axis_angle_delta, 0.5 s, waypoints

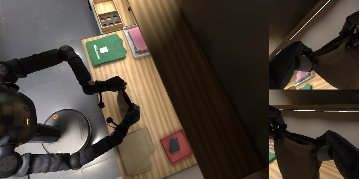R 694 -71 1187, 18 70 -69, 91 14 38, 0, tips 14 44 122, 22 56 125, 3 57 125, -12 51 121, -27 53 109. L 661 40 1226, 35 8 -94, -93 -8 -35, 0, tips 18 -42 123, 20 -58 126, 3 -53 125, -13 -49 122, -27 -51 109. Base. Camera 594 -261 2136, 15 29 -95, 97 -25 7

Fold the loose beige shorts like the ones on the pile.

right position: -2.3 2.8 -1.3; rotation: -0.97 0.01 -0.24 2.9; thumb: 0.7 3.4 -2.1; index: -0.3 -2.3 -1.1; middle: 0.1 -1.2 -0.5; ring: 0.0 0.0 0.0; little: 0.0 0.0 0.0
left position: -2.2 3.2 -1.8; rotation: -0.95 -0.06 -0.31 2.8; thumb: 0.4 -3.6 -2.2; index: -0.1 2.7 -1.2; middle: 0.1 0.9 -0.5; ring: 0.0 0.0 0.0; little: 0.0 -0.1 0.0
base: 0.0 0.0 0.0
